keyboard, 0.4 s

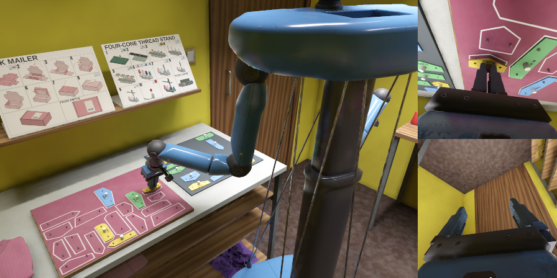R 728 674 1439, -17 82 54, -95 0 -30, 94. L -260 795 1098, -22 94 27, -78 0 -63, 10. Base. Camera 846, -1 46 89, 100 2 0

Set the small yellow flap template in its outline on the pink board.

L> f9 x10
